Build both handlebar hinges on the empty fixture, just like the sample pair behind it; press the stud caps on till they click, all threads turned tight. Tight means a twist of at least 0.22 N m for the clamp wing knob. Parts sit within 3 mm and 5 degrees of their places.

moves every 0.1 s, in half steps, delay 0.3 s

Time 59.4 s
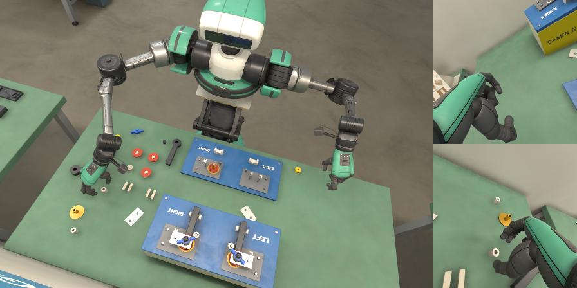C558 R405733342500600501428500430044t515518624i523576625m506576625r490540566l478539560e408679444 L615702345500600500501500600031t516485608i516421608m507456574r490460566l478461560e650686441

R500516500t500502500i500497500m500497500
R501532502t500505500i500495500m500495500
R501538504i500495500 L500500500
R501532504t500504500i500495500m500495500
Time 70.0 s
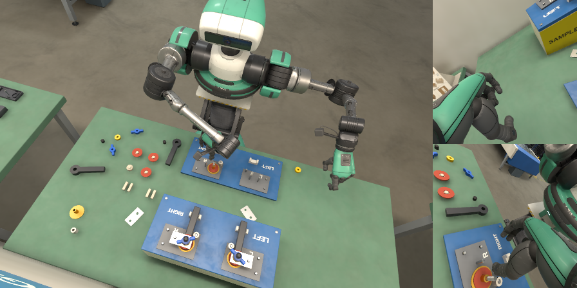C558 R504720380499600503470497595053t515512625i524581626m507581625r490540566l479538559e457657411 L615702345500600501501499600031t516485608i516421608m507456574r490460566l478461560e650687440

R449500512500572500500
R451500511500572500500
R452502513500572500500
R452504513498570501500
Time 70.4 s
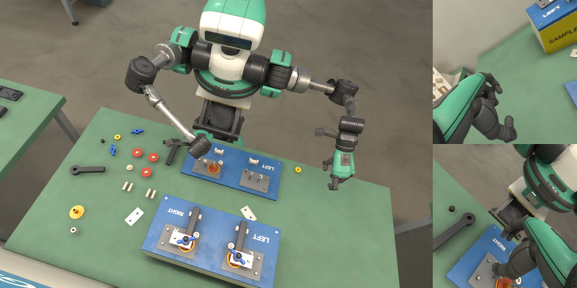C558 R493720382500600502521498598054t515512625i524581626m507581625r490540566l479539559e440656417 L615702345500600501501499600031t516485608i516421608m507456574r490460566l478461560e650687440

R452504513497570499500
R453506513499570498500
R453510513500572500500
R455516510500572500500
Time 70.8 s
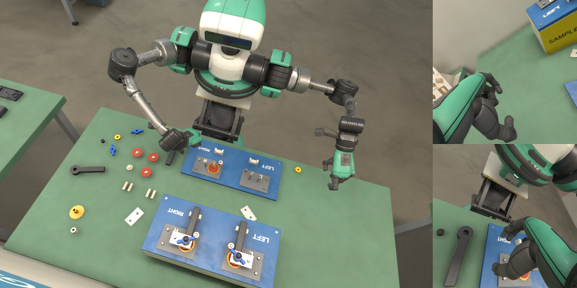C558 R483721385501600501567499574054t515512625i524581626m507581625r490540566l479539559e423656429 L615702345500600500501500600031t516485608i516421608m507456574r490460566l478461560e650687440

R457520509500570500500
R461526510500570500500
R467534510498570501500
R477540508498570501500e465524568
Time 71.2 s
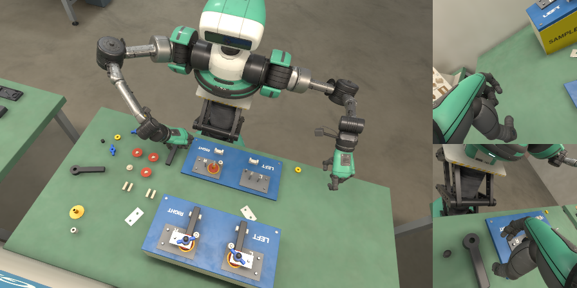C558 R474724387501600501595499531054t515512625i524581626m507581625r490540566l479539559e410657445 L615702345500600500501500600031t516485608i516421608m507456574r490460566l478461560e650687440

R487542505500566500500e473530554
R494534502500542500500e484526531
R498524501500516500500e493520509
hold
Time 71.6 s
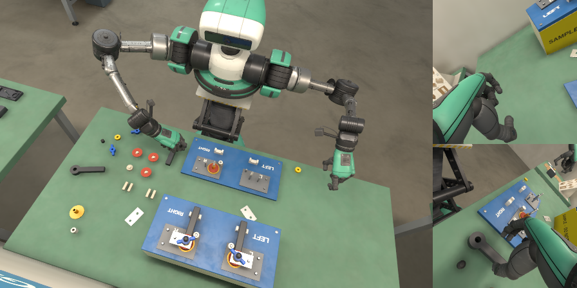C558 R469732388501600501598500481054t515512625i524581626m507581625r490540566l479539559e403662459 L615702345500600500501500600031t516485608i516421608m507456574r490460566l478461560e650686440

R500504500
R500500500498500501500
hold
hold
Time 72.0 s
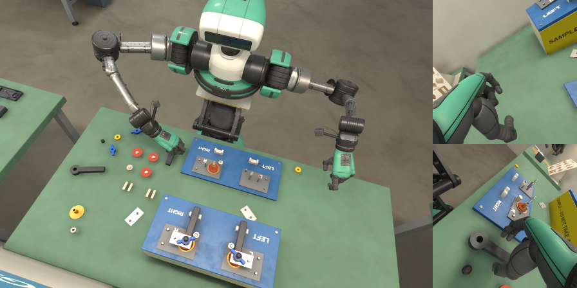C558 R468735388501600501597500474054t515512625i524581626m507581625r490540566l479539559e402665460 L615702345500600500501500600031t516485608i516421608m507456574r490460566l478461560e650687440

R499512498t500503500i500497500m500497500
R499526498501502502500t500505500i500495500m500495500
R499530498i500494500m500495500
R499526498500502500500t500504500i500494500m500495500
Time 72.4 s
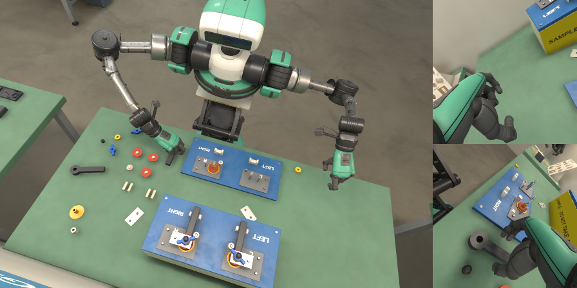C558 R468736388500600500597500474052t515513625i524580626m507580625r490540566l479539559e402665460 L615702345500600500501500600031t516485608i516421608m507456574r490460566l478461560e650687440

R499514498t500504500i500494500m500495500
Rt500504500i500493500m500495500
Rt500504500i500493500m500495500
Rt500505500i500493500m500495500
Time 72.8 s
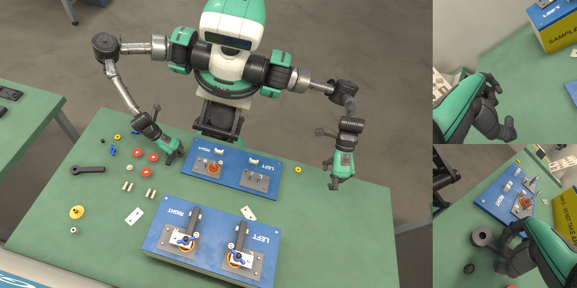C558 R468741388500600501596500472039t515518625i524572626m507573625r490540566l479539559e402666458 L615702345500600500501500600031t516485608i516421608m507456574r490460566l478461560e650687440

Rt500505500i500493500m500495500
Rt499505500i499493500m500495500
R498500501t499505500i499498499m500495500
Rt500505500m500495500
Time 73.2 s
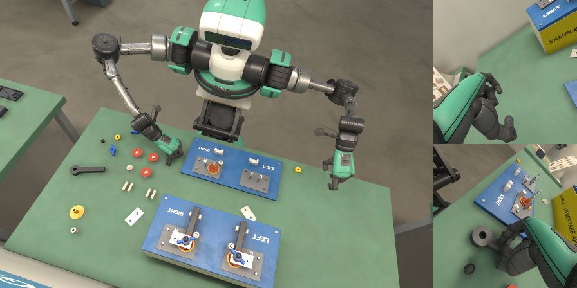C558 R468741388500600500596500472027t516524625i524564626m507567625r490540566l479539559e402666458 L615702345500600500501500600031t516485608i516421608m507456574r490460566l478461560e650687440

Rt500506500m500495500
Rt500504499i500496499m499498499
Rt501512496i499492498m499494497r500500498l500501498
Rt502520493i498488496m499490495r500500497l501500497
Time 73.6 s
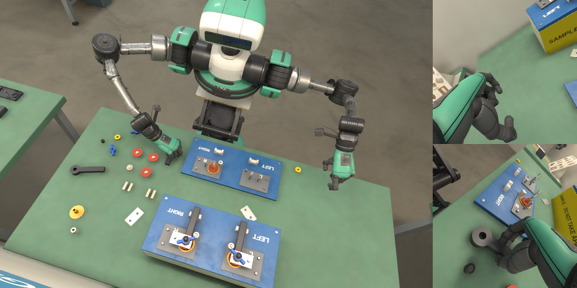C558 R468741388500600500596500473019t515529625i524563625m506562626r490540566l479539559e402666458 L615702345500600500501500600031t516485608i516421608m507456574r490460566l478461560e650687440

Rt502523492i498487496m500489495l501501497
Rr500500497l501501497
Rr500500497
Rr500500497l500500498
R500498500r500500497l500500498
R500486500
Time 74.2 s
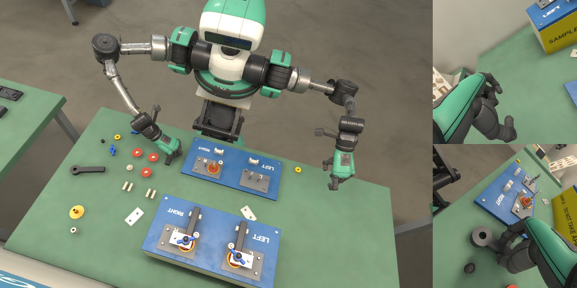C558 R468741388500600500596500472017t515530624i524561625m507561625r490540562l479540555e402666458 L615702345500600500501500600031t516485608i516421608m507456574r490460566l478461560e650687440

R500474500500496500500r500501497l500501498
R504464501500478500500
R507460502500456500500
R510460498500444500500r499501498l500501499
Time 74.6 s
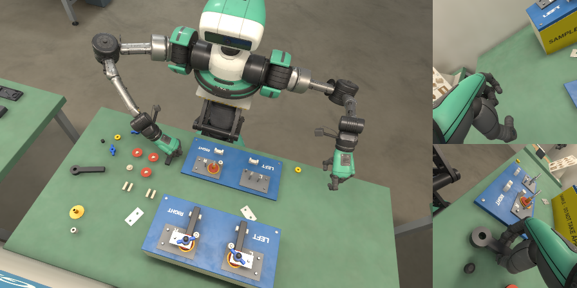C558 R468740388500600500596500473017t515530624i524561625m507562625r490540559l479540553e402666459 L615702345500600500501500600031t516485608i516421608m507456574r490460566l478461560e650687440

R514464497500442500500
R520468497501442502500
R525470499503442501500
R527470499502442499500e537482442
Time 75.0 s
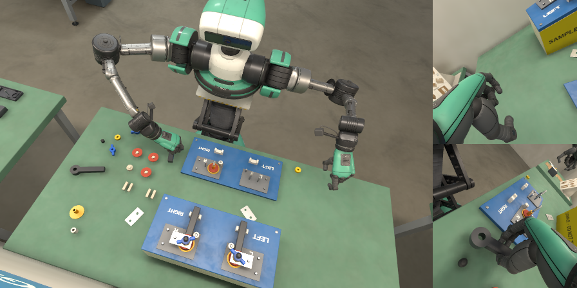C558 R469732388500600500600500504017t515530624i524561625m507562625r490542557l478542551e405664452 L615702345500600500501500600031t516485608i516421608m507456574r490460566l478461560e650687440

R528474496500442500500
R530476495501442502500
R533478497501444502500
R535480496500444500500
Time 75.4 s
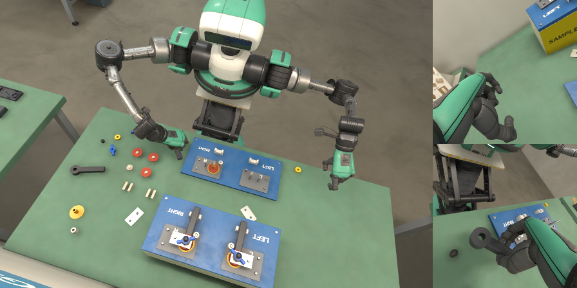C558 R475726387500600500590500544016t515530624i524561625m507562625r490542556l478542551e412661440 L615702345500600500501500600031t516485608i516421608m507456574r490460566l478461560e650687440

R535482498500444500500
R535484498501442502500
R535486496501442502500
R535486496500444500500
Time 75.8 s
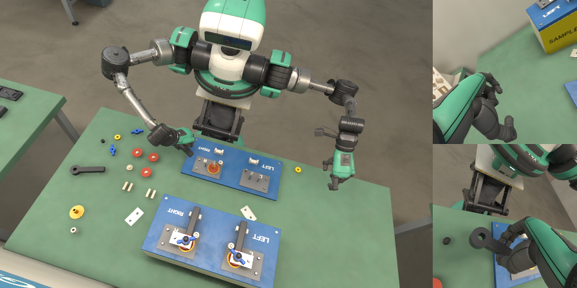C558 R482722386500600500564500577016t515530624i524561625m507562625r490542556l478542551e422660429 L615702345500600500501500600031t516485608i516421608m507456574r490460566l478461560e650687440

R537486497500444500500
R537486497500444500500
R537486497501442502500e561492469
R535488496501442502500e563488473
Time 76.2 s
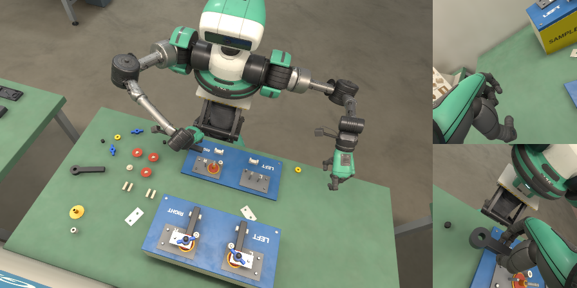C558 R489719385501600500527500596016t514530624i524561625m507562625r490542556l478542551e433660420 L615702345500600500501500600031t516485608i516421608m507456574r490460566l478461560e650687440

R537486495500444500500t504522492r500501500
R537488497500444500500e556484484
R537488497500442500500e560470489
R537490497501442502500e566462495
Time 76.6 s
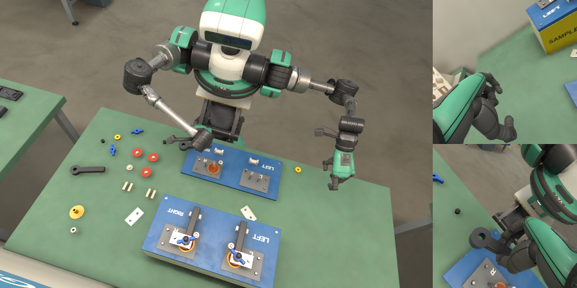C558 R497717384500600501485500599016t514530624i524561625m507562625r490542556l478542551e445658414 L615702345500600500501500600031t516485608i516421608m507456574r490460566l478461560e650686440

R537486497501444502500e563464498
R537490497500444500500e549488495
R537490497500442500500
R537496497500442500500
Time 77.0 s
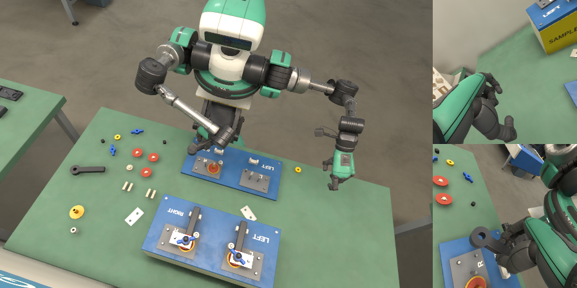C558 R505714383500600501446499584016t515530624i524561626m507562625r490543556l478542551e458652412 L615702345500600500501500600031t516485608i516421608m507456574r490460566l478461560e650687440

R537496495500442500500
R535504496500444500500
R529512498500448500500
R517518500500466500500e511514494
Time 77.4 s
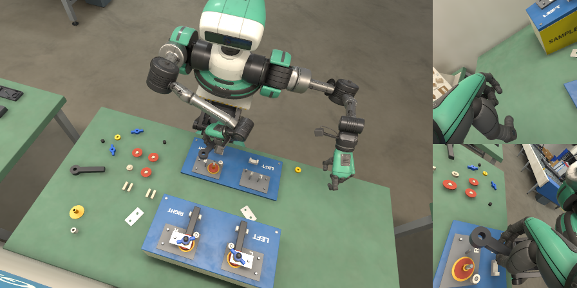C558 R512713382500600502417499555016t515530624i524561626m507562625r490543556l478542551e467651411 L615702345500600501501499600031t516485608i516421608m507456574r490460566l478461560e650687440

R506518500e498518494
hold
R498502501497500499500
hold
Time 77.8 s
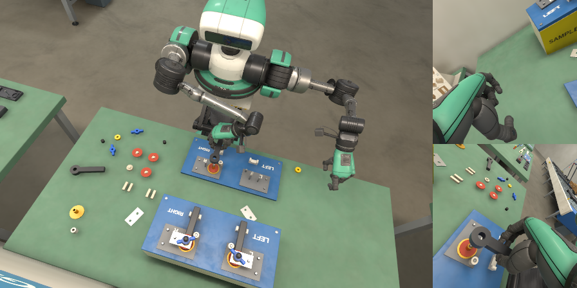C558 R517716382500600502404499527016t515530624i524561626m507562625r490543556l478542551e469653410 L615702345500600500501500600031t516485608i516421608m507456574r490460566l478461560e650687440

hold
R501502502495500504500
R501510504491500505500e501508497
R501518504492500501500e494516494
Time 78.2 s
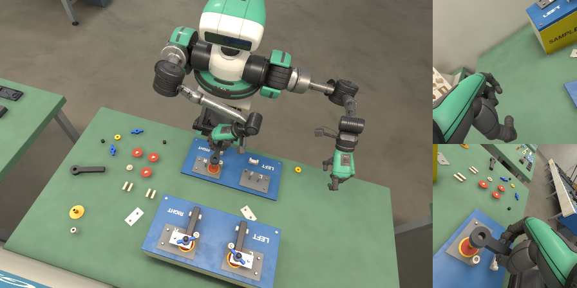C558 R517717382500600501404500527016t515530624i524561626m507562625r490543556l478542551e469653410 L615702345500600500501500600031t516485608i516421608m507456574r490460566l478461560e650687440

R499524503494500496500e487526492
R497534503495500493500e480530492
R497540503495500491500e476538492
R497538503495500491500e476542492
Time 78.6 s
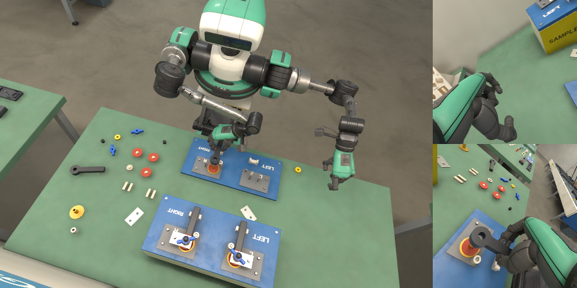C558 R517720382499600496404500527016t515530624i524561626m507562625r490543556l478542551e468657409 L615702345500600500501500600031t516485608i516421608m507456574r490460566l478461560e650687440

R497528503496500495500e481536494
R498514501497500497500
hold
hold
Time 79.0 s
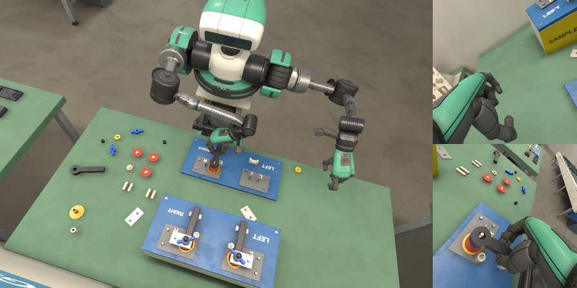C558 R517728383504600493404506527016t515530624i524561626m507562625r490543556l478542551e464665408 L615702345500600501501499600031t516485608i516421608m507456574r490460566l478461560e650687440

hold
Rt502522493
R498500501503500501500
R498502501504500501500
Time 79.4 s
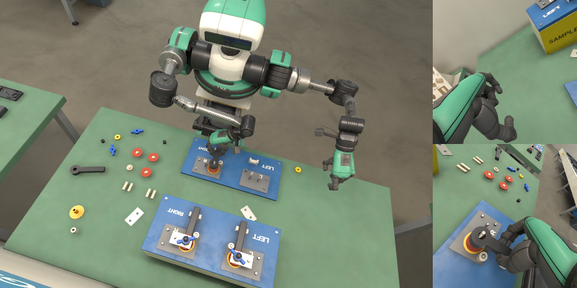C558 R517729383505600492404507527016t515530624i524561626m507562625r490543556l478542551e463665408 L615702345500600500501500600031t516485608i516421608m507456574r490460566l478461560e650687440

hold
R500502500
R500502500
R500502500
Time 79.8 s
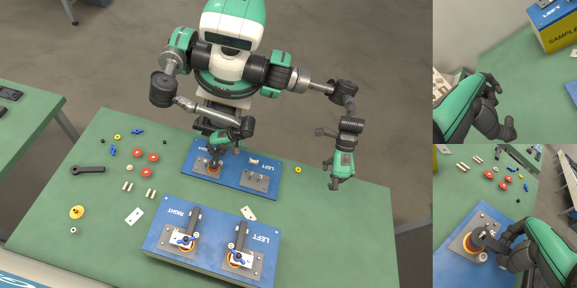C558 R517730383505600494404506527017t515530624i524561626m507562625r490543556l478542551e463666408 L615702345500600500501500600031t516485608i516421608m507456574r490460566l478461560e650687440

R502502499
hold
R502500499501498502500
R504498499501498504500
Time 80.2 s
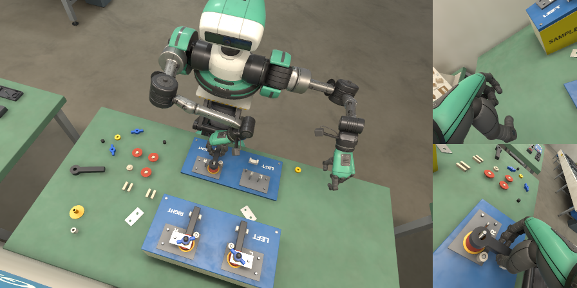C558 R517731383505600494404506527017t515530624i524561626m507562625r490543556l478542551e463666408 L615702345500600500501500600031t516485608i516421608m507456574r490460566l478461560e650687440

R504498499503500508500
R503500501505500509500
R503502501505500509500
R500502500
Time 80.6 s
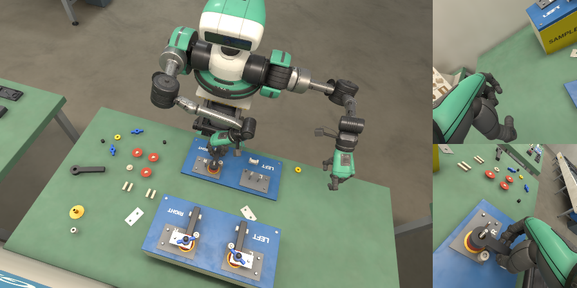C558 R517731382502600495404503526017t515530624i524561626m507561625r490543556l478542551e466666407 L615702345500600500501500600031t516485608i516421608m507456574r490460566l478461560e650687440

R500504500501500504500e509494501
R498506501
R501508502
R501508502
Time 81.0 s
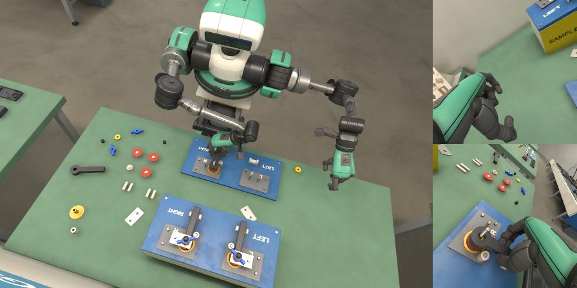C558 R517732382498600498404498526017t515530624i524561626m507562625r490543556l478542551e469666407 L615702345500600500501500600031t516485608i516421608m507456574r490460566l478461560e650687440

R500508500
R500508500e499512498
R500506500e495518498
R500506500e497512499
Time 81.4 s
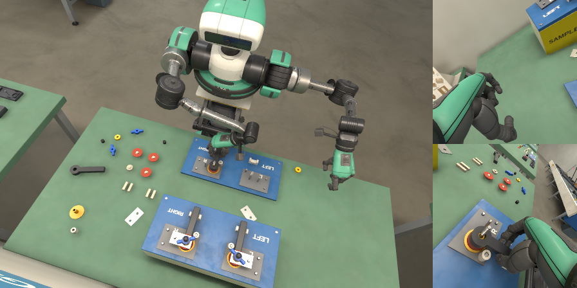C558 R517734382497600498404498526017t515530624i524561626m507561625r490543556l478542551e469667407 L615702345500600501501499600031t516485608i516421608m507456574r490460566l478461560e650687440

hold
hold
hold
hold
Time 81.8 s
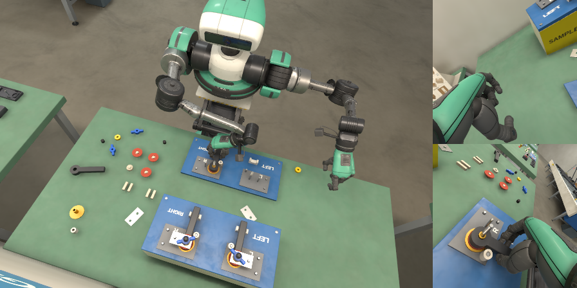C558 R517735382497600498404498526016t515530624i524561626m507562625r490543556l478542551e469669407 L615702345500600500501500600031t516485608i516421608m507456574r490460566l478461560e650687440

hold
Lt500502503i500497505m499500504
Lt502509512i502488514m499498521
Lt500518515i505479515m498478542
Lt497522510i507479508m500445543
Lt499516503i506491502m501448526
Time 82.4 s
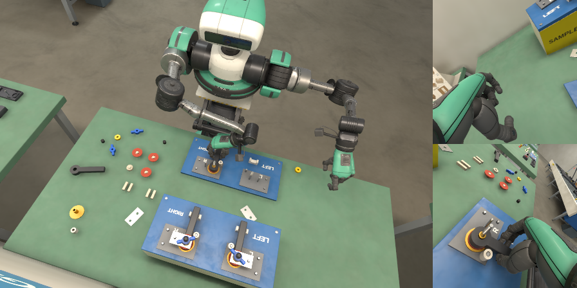C558 R517735382497600498404498526016t515530624i524561626m507562625r490543556l478542551e469669407 L615702345500600500501500600034t516486610i515418612m506457577r490460566l478461560e650687440

Lt500509500m502466508
Lt500504500i501498500m501484500
hold
hold
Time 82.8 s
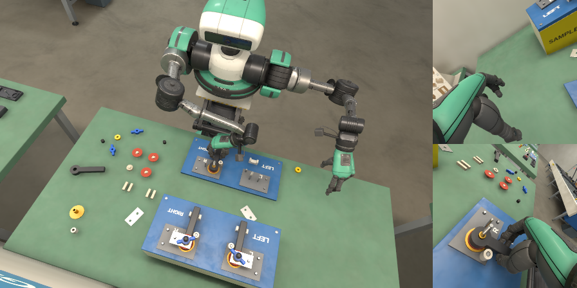C558 R517735382497600498404498526016t515530624i524561626m507562625r490543556l478542551e469669407 L615702345500600500501500600094t516510623i523396624m506405626r490460566l478461560e650687440

hold
hold
hold
hold
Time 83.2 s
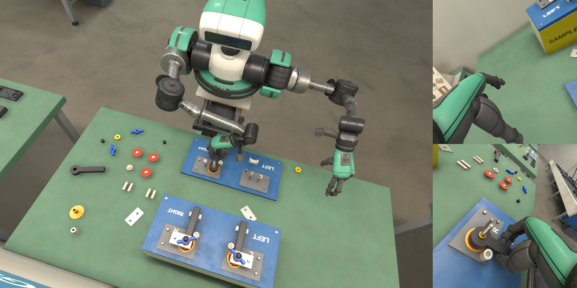C558 R517735382497600498404498526016t515530624i524561626m507562625r490543556l478542551e469669407 L615702345500600500501500600096t515512623i523394624m506394625r490460566l478461560e650687440

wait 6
Rt501513496i499492497m499494497 L482488504500504500500t500490501i500504501m500504500
R501500502t500502500i500499500m500499500 L458478509500508500500i500510501m500510500
R499496503t500499500i500501500m500501500 L427482516500514500500t500491501i500512501m500512500
R498492501t500499500i500501500m500501500 L403496520500518500500t500493501i501510500m500511500
R500478500t500499500i500502500m500502500e501482502 L387504524500520500500t500491501i500501500m500501500l501500499
R494464502500498500500t500498500i500503500m500502500e496464506 L381510524500520500500t500497500i500501500m500501500l501500500
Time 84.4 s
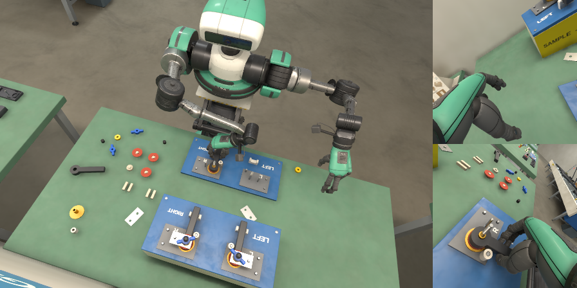C558 R517735383497600498404498526019t515528625i524563626m507563625r490543556l478542551e469669407 L607699347500600500506500600083t515502624i523404626m506403625r490460566l478461560e650685438

R465452504500486500500t500494500i500507500m500506500r500499502l500499502 L379514524500520500500t500498500i500502500m500502500
R429448504500470500500t500496500r500497503l500499503e431436521 L379514524501520502500t500492500i500507500m500507499r500500498l500500498
R400458506502460499500m499504500r500498506l501498506e411408541 L377516525501520502500t500499500i501500500m500501500r500500501l499500500
R383468506502458499500r500499504l500499504e407398559 L377514525500522500500t500503500i500499500m500499500r500500501l500500501
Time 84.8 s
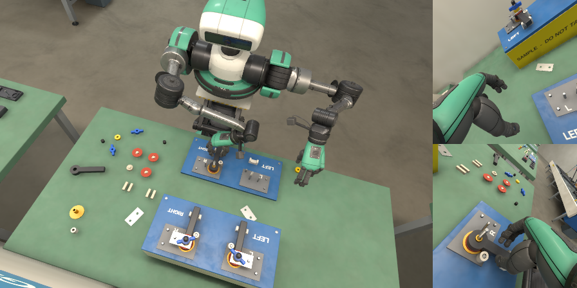C558 R515728383497600498403498522026t515525625i524567626m507566625r490542557l478542551e466663408 L583701352501600500521500598073t515496625i524408626m506408625r490460566l479461560e649679430

R376474509503458501500r500500503l500500503e401408574 L380512526500522500500l500500501
R376478511503458501500r500500502l500500502e402430582 L382514526501520502500
R377480508503458501500r500500502e391460588 L382516526499520503500e448450425
R377480506503456501500r500500502e383488595 L379516524499520503500e438450427
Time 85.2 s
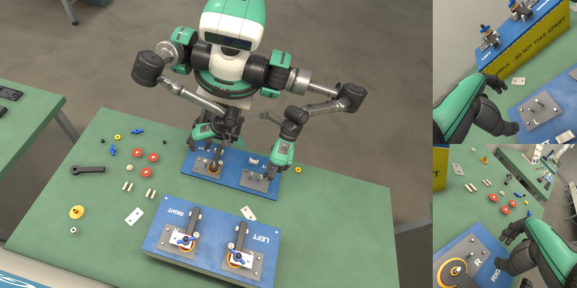C558 R492721384499600497400499493032t515523625i524571626m506570625r490540562l478540557e446644420 L558704358501600500535499594071t515496625i524409626m506409625r490460566l479461560e643671417

R376482509503456501500r500500502l501500501e379518605 L379512524500520500500e427452422
R376482509501458502500 L379512524500522500500e418462425
R377482508501458502500 L381514524499522503500e408466433
R379480507501456502500l500499501e403580637 L381514524499520503500e404470441
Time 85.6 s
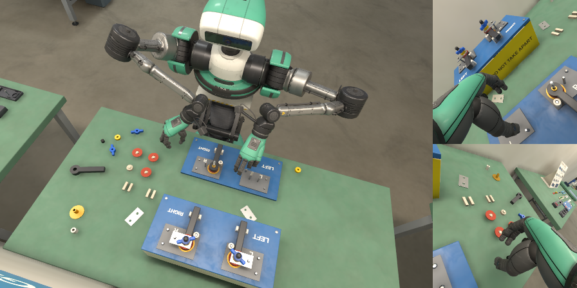C558 R466717386500600499408500461032t515523625i524571626m506570625r490540565l478540558e422640440 L533708363501600500548499588072t515497625i524409626m506409625r490460566l478461560e630661400

R379480507501456502500e418608638 L382514526501520502500e396480446
R374482509501458502500e444616635 L379514524501520502500e396486453
R373480507501458502500 L381514524499520503500e393490462
R376482509503458501500 L383512523499520503500e391498469
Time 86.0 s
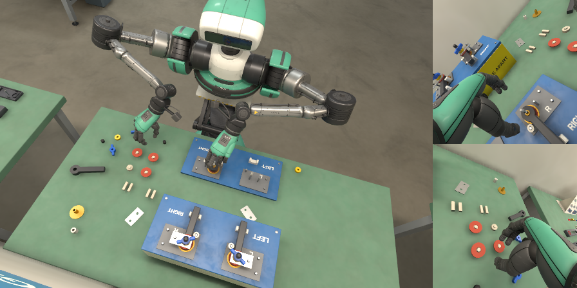C558 R441713388501600499424500435032t515523625i524571626m506570625r490540566l479539560e402656469 L508711369501600500561499579072t515497625i524409626m506409625r490460566l478461560e609654387

R380482509501458502500 L383514523499520503500e392502477
R388480508501460502500 L380512522499522503500
R409488507501468502500 L380518522498522501500
R433490503499476503500 L382518521499520503500
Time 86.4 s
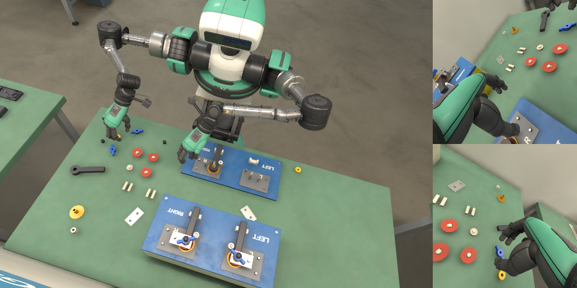C558 R415709390501600500448500415032t515523625i524571626m506570625r490540566l479539560e399674491 L483714374501600500572499569072t515497625i524409626m506409625r490460566l478461560e586653381

R465494502499486503500 L390532520499520503500e402524506
R488496502 L400548517499520503500e406532510
L428562511499516503500e432540507
L459566504499512503500e460544502
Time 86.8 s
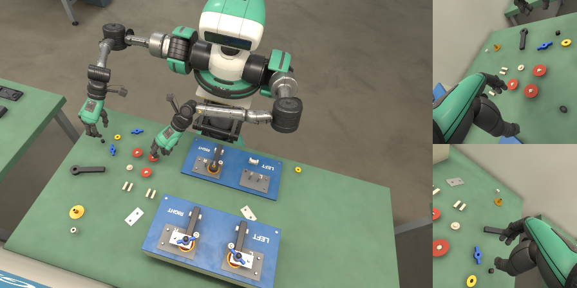C558 R400707391500600500464500407032t515523625i524571626m506570625r490540566l479539560e400679496 L459720380501600500582499557072t515497625i524409626m506409625r490460566l478461560e563657381

R502500499 L485550499499508503500e485528499
L498528494
L503510497
hold
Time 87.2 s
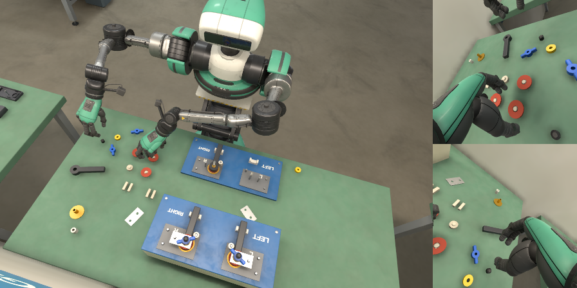C558 R399707391500600500464500407032t515523625i524571626m506570625r490540566l479539560e400680496 L448732382501600500587499549072t515497625i524409626m506409625r490460566l478461560e553665382

hold
L499500498
hold
hold
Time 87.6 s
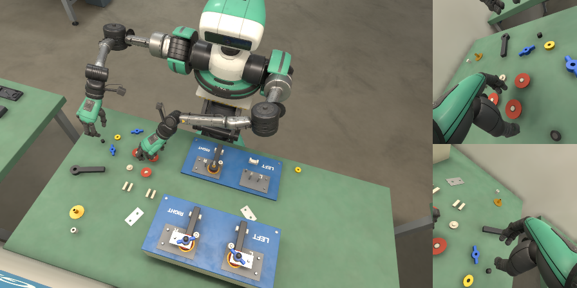C558 R400707391499600500464500407032t515523625i524571626m506570625r490540566l479539560e400679496 L448733382500600500587500549072t515497625i524409626m506409625r490460566l478461560e553666382

hold
R502500499
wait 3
L502516499t500496500i500504500m500505500
L504532499
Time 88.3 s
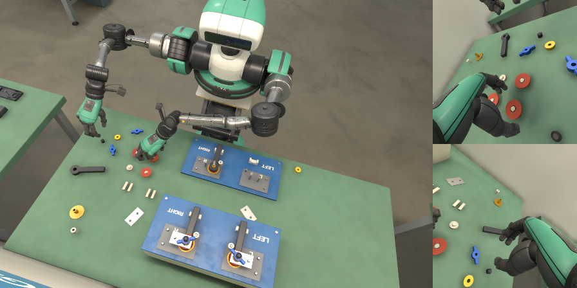C558 R400707391499600500464500407032t515523625i524571626m506570625r490540566l479539560e400679496 L448734382500600500587500549072t515497625i524409626m506409625r490460566l478461560e553666382

L504538499i500504500m500505500
L501530497t500497500i500504500m500505500
L499518498t500497500i500504500m500505500
R501498502 Lt500497500i500505500m500505500
